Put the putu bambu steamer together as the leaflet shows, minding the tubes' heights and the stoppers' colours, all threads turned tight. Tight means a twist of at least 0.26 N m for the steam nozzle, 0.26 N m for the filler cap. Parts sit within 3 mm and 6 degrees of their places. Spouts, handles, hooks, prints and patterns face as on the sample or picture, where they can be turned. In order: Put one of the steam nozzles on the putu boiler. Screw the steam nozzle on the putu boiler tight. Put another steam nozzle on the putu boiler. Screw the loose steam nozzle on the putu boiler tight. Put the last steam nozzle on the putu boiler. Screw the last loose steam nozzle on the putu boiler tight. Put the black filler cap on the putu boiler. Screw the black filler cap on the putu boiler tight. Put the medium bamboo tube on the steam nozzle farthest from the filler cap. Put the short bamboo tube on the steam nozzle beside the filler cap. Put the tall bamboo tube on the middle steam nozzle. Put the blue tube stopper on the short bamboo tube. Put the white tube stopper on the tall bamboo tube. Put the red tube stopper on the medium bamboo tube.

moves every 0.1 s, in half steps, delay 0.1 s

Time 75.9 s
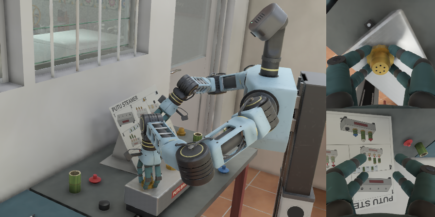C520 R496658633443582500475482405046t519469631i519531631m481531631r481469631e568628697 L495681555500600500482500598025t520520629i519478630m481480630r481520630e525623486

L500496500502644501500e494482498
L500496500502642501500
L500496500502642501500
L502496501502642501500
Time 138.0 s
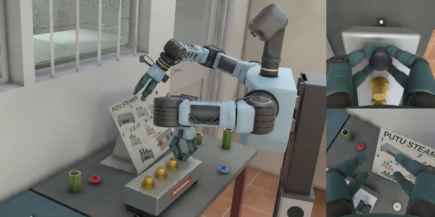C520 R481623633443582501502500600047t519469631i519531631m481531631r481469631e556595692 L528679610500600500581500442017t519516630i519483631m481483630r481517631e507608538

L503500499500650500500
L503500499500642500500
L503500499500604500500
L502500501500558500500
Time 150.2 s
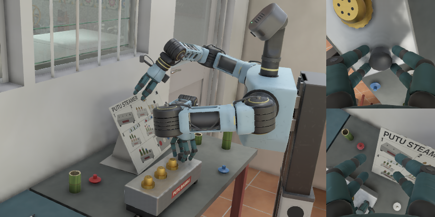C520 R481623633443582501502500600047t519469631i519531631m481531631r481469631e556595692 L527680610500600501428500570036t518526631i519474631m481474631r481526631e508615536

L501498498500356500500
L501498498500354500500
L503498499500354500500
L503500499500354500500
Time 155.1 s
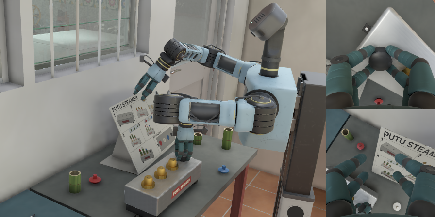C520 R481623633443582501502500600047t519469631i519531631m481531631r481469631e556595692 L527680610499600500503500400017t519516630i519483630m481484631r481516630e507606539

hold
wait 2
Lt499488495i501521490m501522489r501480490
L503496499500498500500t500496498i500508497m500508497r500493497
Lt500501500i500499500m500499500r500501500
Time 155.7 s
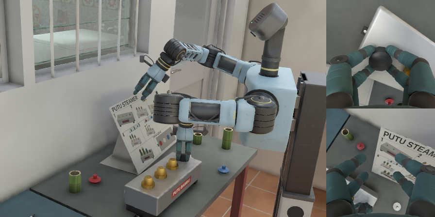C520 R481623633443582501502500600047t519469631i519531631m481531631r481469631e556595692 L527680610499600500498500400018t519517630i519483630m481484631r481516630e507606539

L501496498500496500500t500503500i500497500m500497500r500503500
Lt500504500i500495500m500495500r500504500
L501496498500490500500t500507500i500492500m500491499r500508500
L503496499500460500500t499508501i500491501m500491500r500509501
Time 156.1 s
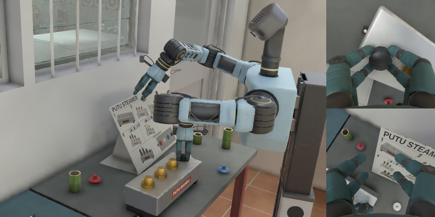C520 R481623633443582501502500600047t519469631i519531631m481531631r481469631e556595692 L527680610499600500500500400027t519522630i519478630m481479631r481521630e507605539

L503498499500422500500t499505501i500494501m500494500r500505501
L503500499500388500500t499501501i500499501m500498501
L503500499500366500500i500501500
L503500499500358500500m500501500e500502500
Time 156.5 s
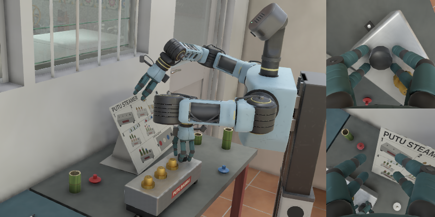C520 R481623633443582501502500600047t519469631i519531631m481531631r481469631e556595692 L527680610500600500549500413036t518526631i519473631m481473631r481526631e507607539

L503500497500352500500
L501498498500352500500
L501498498500352500500
L501498498499352502500
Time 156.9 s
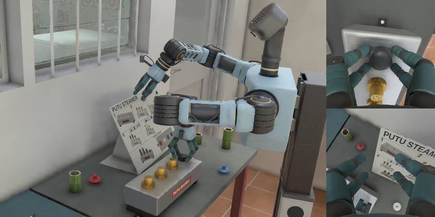C520 R481623633443582501502500600047t519469631i519531631m481531631r481469631e556595692 L527680610501600499597499477035t518526631i519474631m481474631r481526631e507607538

L503500499499352502500
L503500499499352502500
L503500499502352501500
L501500496502350501500
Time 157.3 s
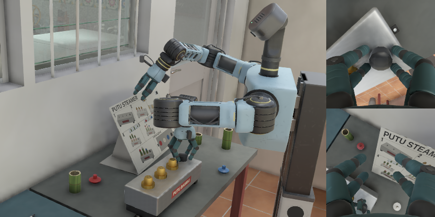C520 R481623633443582501502500600047t519469631i519531631m481531631r481469631e556595692 L527680610501600499583500555035t518526631i519474631m481474631r481526631e507609538

L501498498500350500500
L501498498500350500500
L503500499500352500500
L503500499499352502500
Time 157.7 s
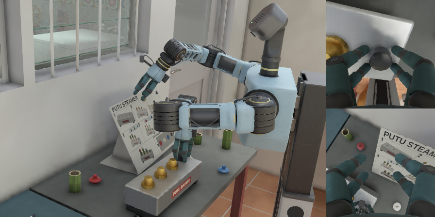C520 R481623633443582501502500600047t519469631i519531631m481531631r481469631e556595692 L527680610501600500525500597035t518526631i519474631m481474631r481526631e507611537

L503500499499352502500
L503498499500352500500
L503498499500352500500
L503498499500352500500
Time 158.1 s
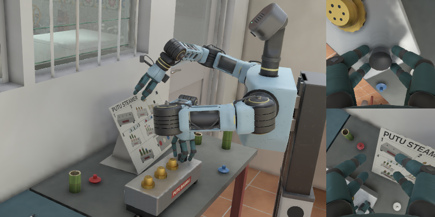C520 R481623633443582501502500600047t519469631i519531631m481531631r481469631e556595692 L527680610501600501438500578035t518526631i519474631m481474631r481526631e508614536

L503500499500352500500
L503500499500352500500
L503500499500358500500
L501500498500396500500
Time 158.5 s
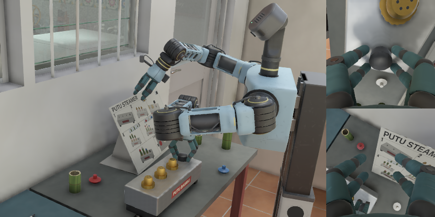C520 R481623633443582501502500600047t519469631i519531631m481531631r481469631e556595692 L527680610500600501400500508035t518526631i519474631m481474631r481526631e508618536

hold
L501498498500478500500
hold
hold
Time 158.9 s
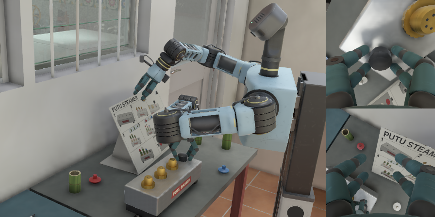C520 R481623633443582501502500600047t519469631i519531631m481531631r481469631e556595692 L527680610500600501402500482035t518526631i519474631m481474631r481526631e509619536

hold
Lt500495500i500505500m500505500r500494500
L503500499500502500500
L503500499500504500500t500495500i500505500m500505500
Lt500495500i500505500m500505500r500494500
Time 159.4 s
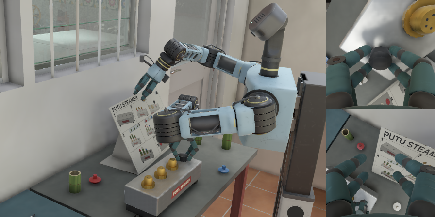C520 R481623633443582501502500600047t519469631i519531631m481531631r481469631e556595692 L527680610500600501402500482028t518521631i519477631m481478631r481522631e509619536

L501500498500504500500t500495500i500505500m500505500r500494500
L501498498500510500500t501500500i500505500m500505500r500494500
L503500499500540500500t500497499i500505499m500505499r500495498
L503500499500574500500t500491497i500514495m500513495r500487495
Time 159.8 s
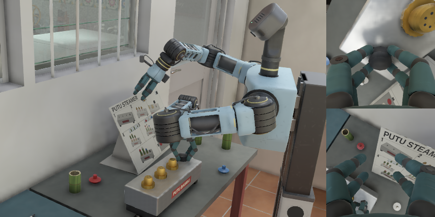C520 R481623633443582501502500600047t519469631i519531631m481531631r481469631e556595692 L527680610500600500401500489023t519519631i519480632m481481632r481518632e509619536

L503500499500606500500t500488496i500517494m500516494r500483493
L501498498500624500500t500489496i500517493m500516493r500483493
L501498498500632500500t500488495i500518492m500518492r500482492
L501498498502636501500t500487495i500520491m500520491r500480491
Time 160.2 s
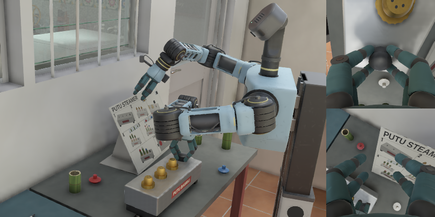C520 R481623633443582501502500600047t519469631i519531631m481531631r481469631e556595692 L527680610501600500413501550018t519517630i519482631m481482631r481517631e508616536

L501498496502638501500i500521491m500521491r500479491
L501498496502638501500
L501496498500638500500
L501496498500632500500
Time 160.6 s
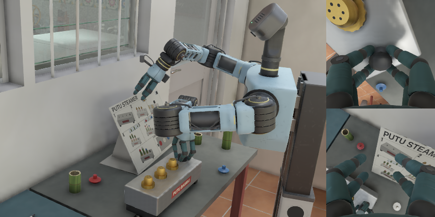C520 R481623633443582501502500600047t519469631i519531631m481531631r481469631e556595692 L528680610501600500463500593017t519516630i519483630m481483630r481516631e508614536

L501496498500596500500
L501496498500554500500
hold
hold
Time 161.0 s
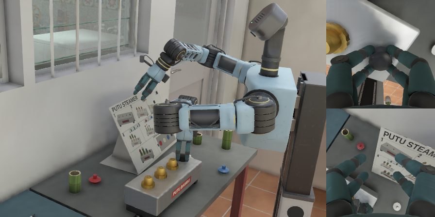C520 R481623633443582501502500600047t519469631i519531631m481531631r481469631e556595692 L528680610501600500514500599017t520516630i519483631m481483630r481516631e508613537

hold
hold
L501496498502526501500
L501496498502554501500
L501496498500580500500
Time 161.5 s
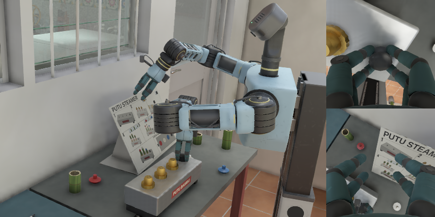C520 R481623633443582501502500600047t519469631i519531631m481531631r481469631e556595692 L528680610501600500520500598017t520516630i519483631m481483630r481516631e508612537

L501496498500592500500
L501496498500600500500
L501496498500596500500
L501496498500570500500t498488495i501520491m501520491r501479490
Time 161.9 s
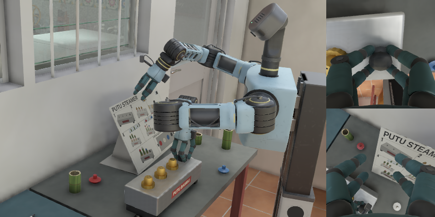C520 R481623633443582501502500600047t519469631i519531631m481531631r481469631e556595692 L528680610500600500570500572017t520516630i519483631m481483630r481517631e507611538

L501496498500540500500i501521491m501520491r501479490
Li501521491m501519491r501479490
Li501520491m501519491r501479490
Li501520491m501519491r501479490
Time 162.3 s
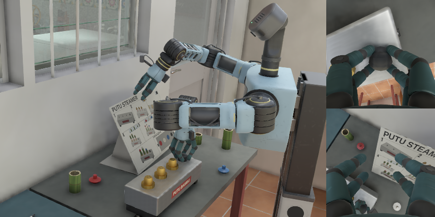C520 R481623633443582501502500600047t519469631i519531631m481531631r481469631e556595692 L528680610500600500581500559017t519517630i519483630m481483630r481517631e507610538

Li501520491m501519491r501479490
L501496498500518500500t499484493i501526487m501525487r501473486
L501496498500548500500t499483492i501527486m501526486r501472485
L501496498500580500500i501527486m501526486r501472485
L501496498500604500500i501527486m501526487r501472485
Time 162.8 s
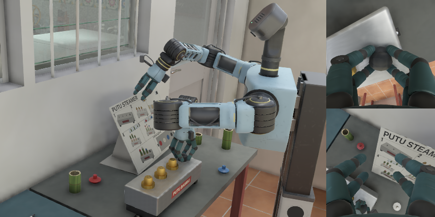C520 R481623633443582501502500600047t519469631i519531631m481531631r481469631e556595692 L528680610500600499585500552017t519516630i519483630m481484630r481517631e507610538

L501496498500598500500t498484493i502528485m502524488r502471484
L502496501500570500500i502529485m502520489r502471484
Lt495484493m500521488r500470485
hold
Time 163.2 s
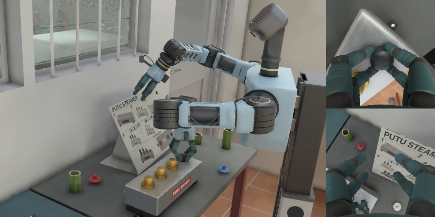C520 R481623632443582501502500600047t519469631i519531631m481531631r481469631e556595692 L527681609500600499600500509013t525512629i519483630m481492628r481516630e507609538

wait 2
Lt494486493i500529486m500518489r500473486
L504494506500508500500t494493496i500519492m500508495r500484492
Lt494511501i500497500m500486502r500507500
L504488506500510500500t494525502i500481501m500470503r500523501
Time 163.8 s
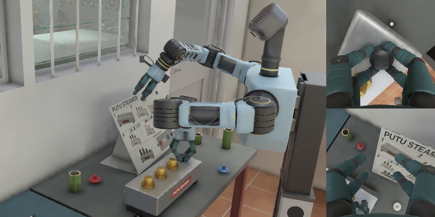C520 R481623632443582501502500600047t519469631i519531631m481531631r481469631e556595692 L527681609500600499600500504014t526512629i519481631m481492628r481514630e507609538

L503466505t495527501i500479500m500466503r500527501
L499436504502506501500t495530501i500481500m500462502
L475410492504492506500t497512500i500491500m500479500r500510500
L446400480509478511500t499502500i500497500m500495499r500503500e496442454
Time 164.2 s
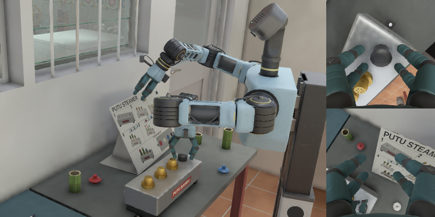C520 R481623633443582501502500600047t519469631i519531631m481531631r481469631e556595692 L527675610500600500600500501064t519542631i519461631m481460631r481539631e507605537

L406426467513468517500t500497500m500503500
L375464459515462520500t500497500
L356500452518458521500
L347518452520456521500
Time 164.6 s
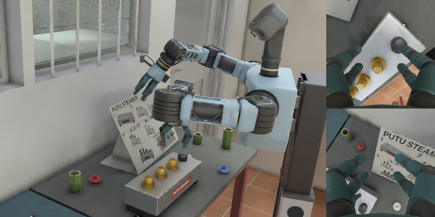C520 R481623633443582501502500600047t519469631i519531631m481531631r481469631e556595692 L515664606492600506599507516064t519540631i519460631m481459631r481540631e506599528

L346526451523456520500
L346530451525454521500
L344532449527454520500
L344532449529454520500
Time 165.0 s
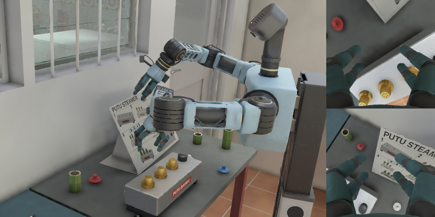C520 R481623633443582501502500600047t519469631i519531631m481531631r481469631e556595692 L489667599479597514590514540063t518540631i519460631m481460631r481540631e507602516

L344532449532456519500
L346532449532456519500
L346532451532458517500
L346532451533460515500
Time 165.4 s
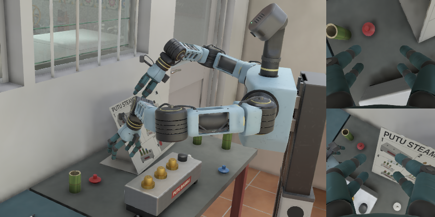C520 R481623632443582501502500600047t519469631i519531631m481531631r481469631e556595692 L461673591464590524574512566063t518540631i519460631m481460631r481540631e510608508

L346532451531464514500e500532513
L351530453530468512500
L378524462524474510500
L411516471518480508500
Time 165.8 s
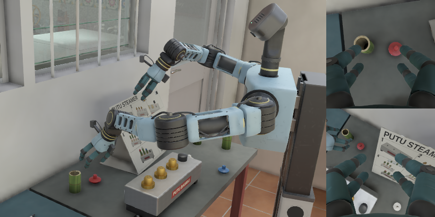C520 R481623632443582501502500600047t519469631i519531631m481531631r481469631e556595692 L435677583454583530559503581063t518540631i519460631m481460631r481540631e509613511

L451510484
L477504492
hold
L502500501501500503500
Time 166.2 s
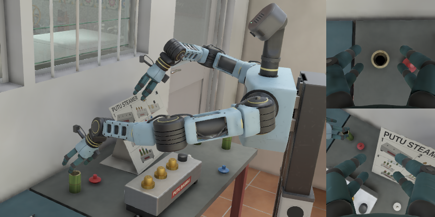C520 R481623632443582501502500600047t519469631i519531631m481531631r481469631e556595692 L426679581450580532553500585063t518540631i519460631m481460631r481540631e509615513

hold
hold
hold
L502520501t500495500i500505500m500505500r500495500
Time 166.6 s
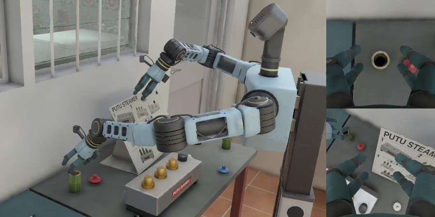C520 R481623632443582501502500600047t519469631i519531631m481531631r481469631e556595692 L426679581449580532553500585063t518540631i519460631m481460631r481540631e509615513

L502540501
L502560501t500495500i500505500m500505500r500495500
L502568501t500495500i500505500m500505500r500495500
L502560501t500495500i500505500m500505500r500495500
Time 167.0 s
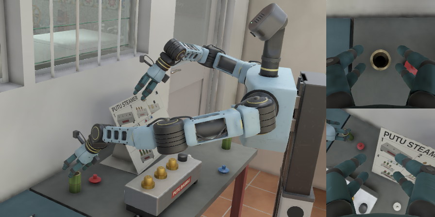C520 R481623632443582501502500600047t519469631i519531631m481531631r481469631e556595692 L426687581449580532553500585052t518534631i519465631m481465631r481535631e510619516

L503548499t500495500i500505500m500505500r500495500
L503532499t500495500i500505500m500505500r500495500
L504520499t500495500i500505500m500505500r500495500
L504510499t500495500i500505500m500505500r500495500
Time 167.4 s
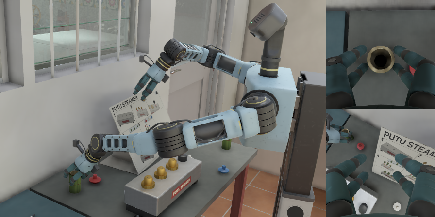C520 R481623632443582501502500600047t519469631i519531631m481531631r481469631e556595692 L426694581449580532554500584041t518528631i519471631m481471631r481529631e510623518

Lt500495500i500506500m500505500r500494500
Lt500495500i500506500m500505500r500494500
Lt500495500i500506500m500505500r500494500
Lt501500500i500501500m500501500r500497500
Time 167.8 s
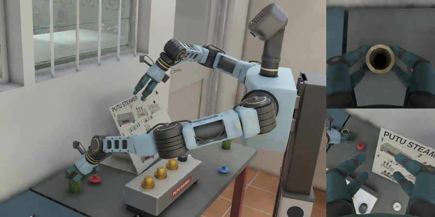C520 R481623632443582501502500600047t519469631i519531631m481531631r481469631e556595692 L426695581449580532553500585031t518523631i519476632m481475631r481524632e510623518

Lt500497499i500506498m500506498r500494498
Lt500494498i500511497m500511497r500490497
Lt500492497i500513496m500513496r500488496
L504498501
Lt500493498
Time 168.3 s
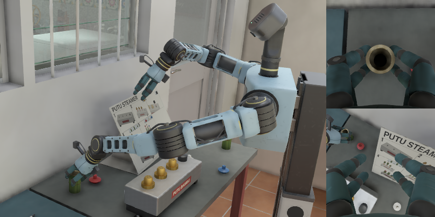C520 R481623633443582501502500600047t519469631i519531631m481531631r481469631e556595692 L426695581449580532553500585028t519522631i519477631m481476631r481523631e510623518

hold
hold
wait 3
L504492499
L504470499
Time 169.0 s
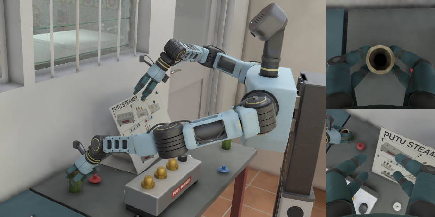C520 R481623632443582501502500600047t519469631i519531631m481531631r481469631e556595692 L426695581449580532553500585028t519521630i519477631m481476631r481523631e510623518

L504442499500502500500
L515408494496510499500
L532386487495520496500
L558386477493530496500
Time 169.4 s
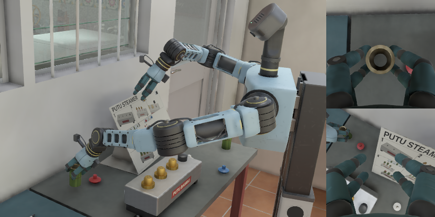C520 R481623633443582501502500600047t519469631i519531631m481531631r481469631e556595692 L427686581450580533555500583028t519521630i519477631m481476631r481523631e510620515

L585400467494534494500
L606420459492538493500
L621436453494540494500
L630446450494544494500
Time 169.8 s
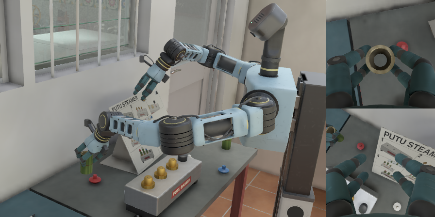C520 R481623632443582501502500600047t519469631i519531631m481531631r481469631e556595692 L440670576458583538570502572028t519521630i519477631m481476631r481523631e513611501

L635450450496546494500e560470406
L637450448496548492500
L637450448498548493500
L637452448500548494500
